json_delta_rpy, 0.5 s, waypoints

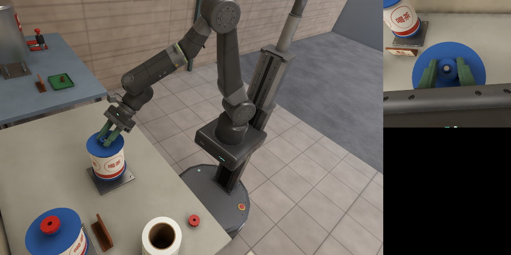R 599 -214 215, 77 3 -64, 4 -100 -1, 33. Base. Camera 858 360 855, -59 -44 -67, -69 71 14

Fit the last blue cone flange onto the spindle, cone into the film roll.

{"arm": {"position": {"x": 0.0, "y": -0.3, "z": -9.1}, "rotation": {"roll": -0.2, "pitch": 0.0, "yaw": -0.9}, "grip": 0.50}, "base": {"forward": 0.0, "left": 0.3, "turn_left": 0.0}}
